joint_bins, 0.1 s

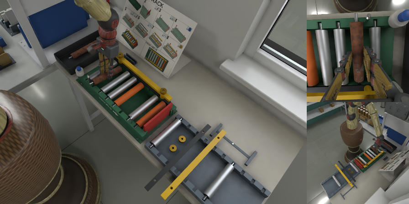R joints 10 21 37 90 0 40 1, 528 -83 875, -16 3 -99, 18 98 0, 29. Torso joints 263. Camera 58 -618 1694, 48 27 -84, 57 -82 6

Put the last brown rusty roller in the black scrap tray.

128 126 127 129 128 129 128 35 128
